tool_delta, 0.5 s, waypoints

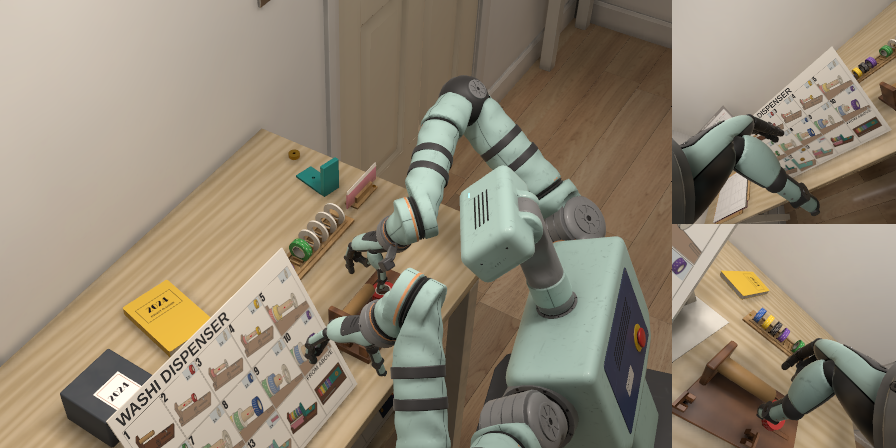R 33 1412 1309, 0 100 -9, -76 6 65, 36, tips 13 6 105, 13 73 106, 5 36 62. L 0 1217 961, 0 100 0, 95 0 -32, 81, tips 13 10 103, 18 -89 104, 3 -90 105. Base. Camera 1533, -1 70 71, 100 1 0

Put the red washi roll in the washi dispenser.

R453507501505462514499t500500500i500500500m500500501 L501500500 B500500500
